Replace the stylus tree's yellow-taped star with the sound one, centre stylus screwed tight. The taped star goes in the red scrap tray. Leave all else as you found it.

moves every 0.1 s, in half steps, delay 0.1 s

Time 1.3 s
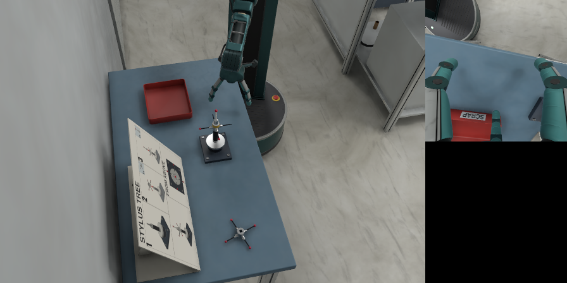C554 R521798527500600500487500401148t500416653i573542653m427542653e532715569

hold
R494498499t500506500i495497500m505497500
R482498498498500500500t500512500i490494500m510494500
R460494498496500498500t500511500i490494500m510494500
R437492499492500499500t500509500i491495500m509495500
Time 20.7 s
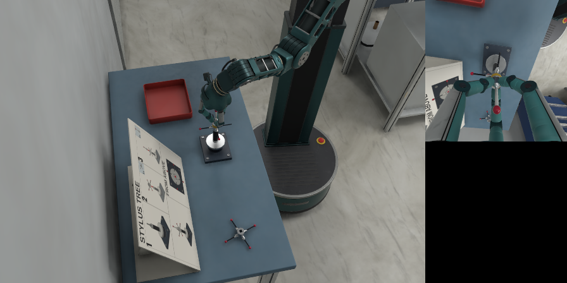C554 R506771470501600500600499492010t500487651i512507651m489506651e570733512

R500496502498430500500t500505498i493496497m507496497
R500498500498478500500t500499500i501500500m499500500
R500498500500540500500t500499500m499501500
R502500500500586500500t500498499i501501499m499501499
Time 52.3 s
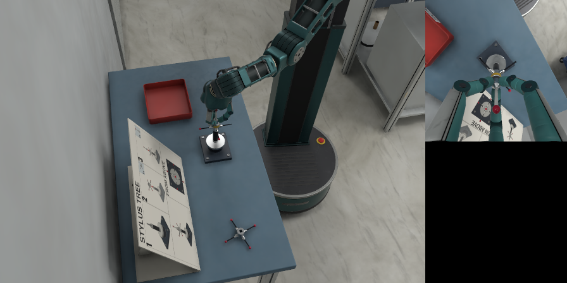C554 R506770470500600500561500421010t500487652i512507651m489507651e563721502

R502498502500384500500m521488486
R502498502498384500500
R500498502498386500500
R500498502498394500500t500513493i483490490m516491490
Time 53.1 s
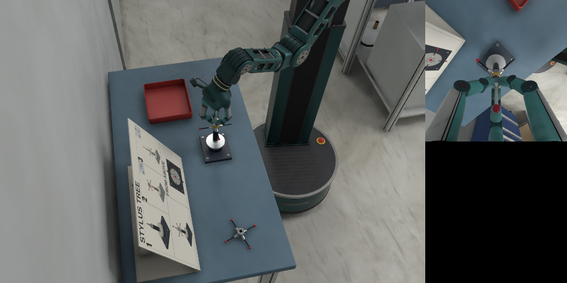C554 R506770471500600500592500538013t500485652i513508652m488507652e570735516

R502500500500610500500t500498499i502501499m499501499
R500500500500614500500t500494500i505503500m495503500
R498500500502614500500t500493500i506503500m494504500
R498498498502614500500t500502501i499499501m501500501
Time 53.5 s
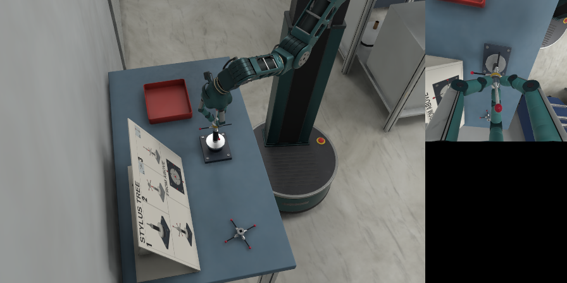C554 R506770471500600499593499463021t500481652i516509652m485509651e567728507

R500498498500614500500t500504501i497498501m502499501
R500498498500606500500
R500498500502568500500t500504500i496498500m504498500
R500498500502530500500t500506497i494496497m506496497
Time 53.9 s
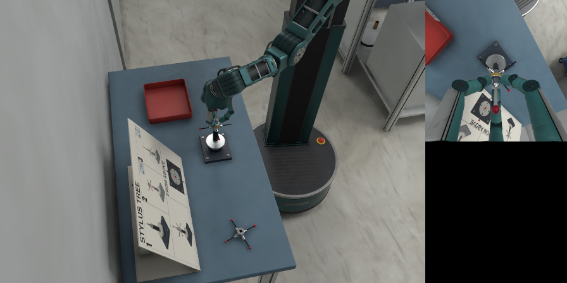C554 R506770470500600500540500408017t500483653i515508653m485509652e560716500

R500500500500508500500t500503500i498499500m502499500
R500500500500496500500t500505498i494496497m506497497
R500500500500456500500t500512495i485492492m514492492
R502500500500412500500t500518490i478487485m522487485
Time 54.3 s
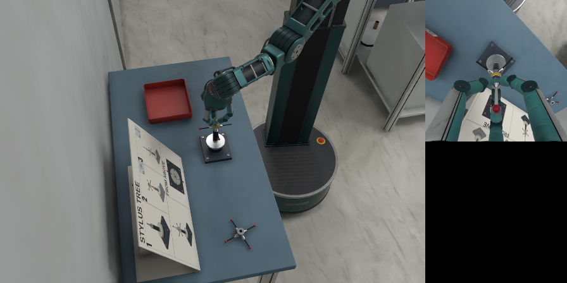C554 R506770470500600500535500406013t500486653i513507653m487508652e560715500

R502500500500390500500t500515491i481489487m518489488
R502500500500386500500t500513493i484491490m516491490
R500500500498384500500t500512494i485491491m515492491
R500500500498384500500t500513493i483490490m517490490
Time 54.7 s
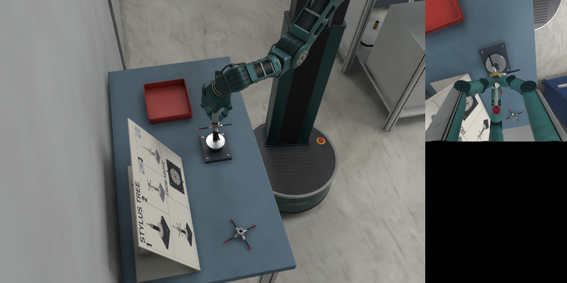C554 R506770470501600500592500461010t500487652i511507652m488507651e569730509

R500500502500386500500t500514493i482490489m517490489
R500500502500394502500
R500500500498430502500i483490489
R500500500498470500500
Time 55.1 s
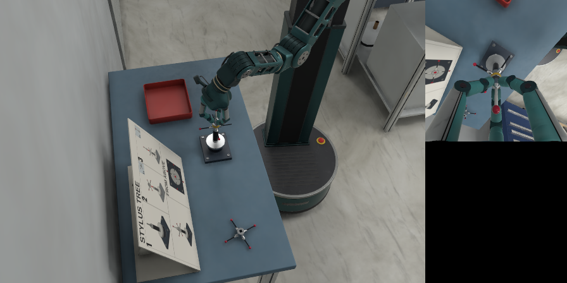C554 R506770470500600500593500537010t500487652i512507652m488507651e570736517

R500496500
R500492500t500513493m516491490
R500492500500500500500
hold
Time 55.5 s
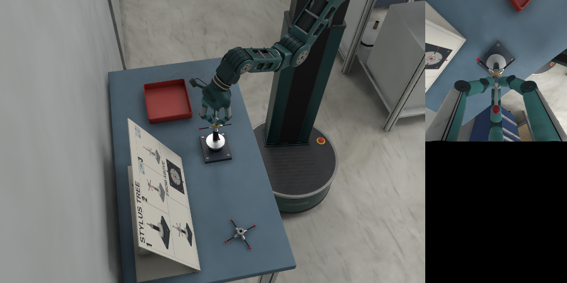C554 R506769470500600500590500543010t500487652i512507652m488507651e570735517

hold
Rt500513493i482490488m518490488
hold
Rt500507497i487493493m512493493
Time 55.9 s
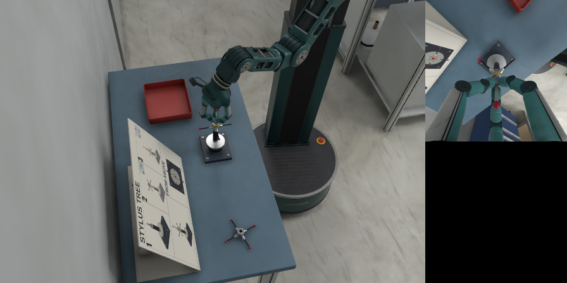C554 R506768470500600499590501543004t500491650i509505650m490506650e570735517

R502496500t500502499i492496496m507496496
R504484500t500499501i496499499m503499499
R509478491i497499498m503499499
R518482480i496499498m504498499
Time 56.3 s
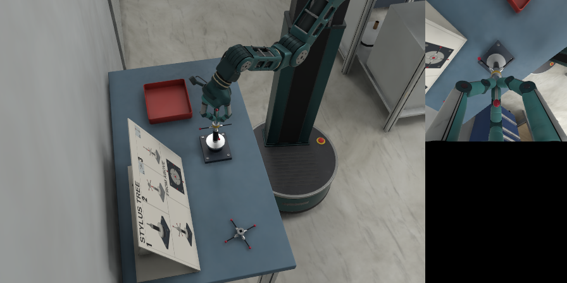C554 R506766470500600500590500543003t500490651i508505650m491505650e569735516

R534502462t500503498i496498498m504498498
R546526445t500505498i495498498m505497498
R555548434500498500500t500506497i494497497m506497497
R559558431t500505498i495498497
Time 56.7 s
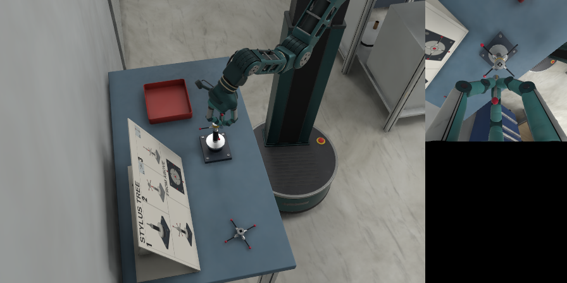C554 R512767463500600500590500543002t500490650i507504650m492505650e572735513

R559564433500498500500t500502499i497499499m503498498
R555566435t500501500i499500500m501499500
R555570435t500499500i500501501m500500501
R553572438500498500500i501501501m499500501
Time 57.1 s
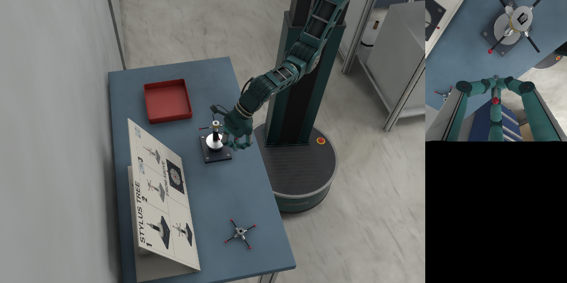C554 R526782447500600500589500545002t500490651i508505650m492505650e581735507

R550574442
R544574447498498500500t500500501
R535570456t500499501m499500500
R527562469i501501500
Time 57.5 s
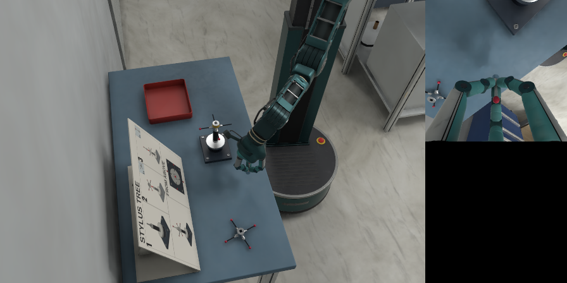C554 R536798435500600500589499546004t500489652i509505651m491505651e583731499

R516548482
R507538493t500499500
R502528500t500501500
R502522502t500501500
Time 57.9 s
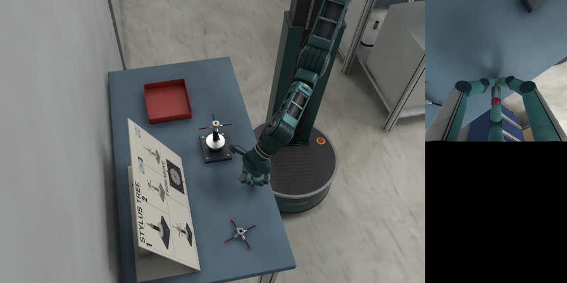C554 R538807432500600500589500546007t500488652i510506651m490505651e583727495

R502522502t500500501
Rt500499500
R502522502t500498500i501500501m499501500
Rt500497500i501501501m498501500
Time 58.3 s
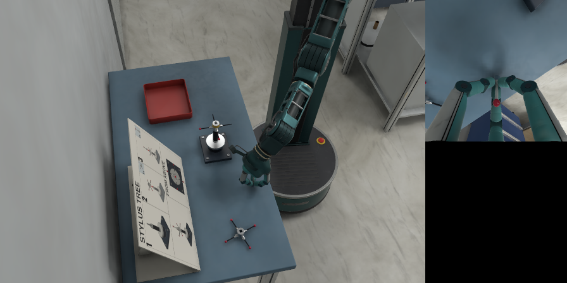C554 R538807431499600499589501546007t500488652i511506650m490506651e582727494

Rt500497500i502501501m497502500
Rt500494500i506504502m494504501
Rt500488500i514508503m488507501
Rt500485500i515509502m487508501
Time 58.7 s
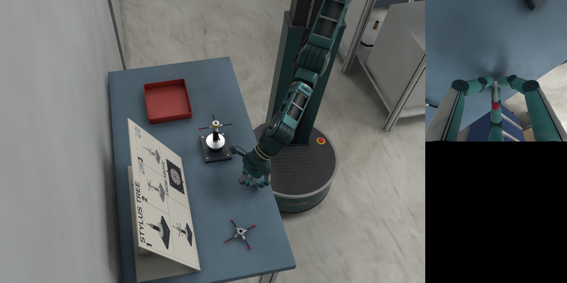C554 R539810432500600500589500546018t500482652i515509651m486508651e582727494

Rt500490501i509505501m491505501
hold
Rt500501500
hold
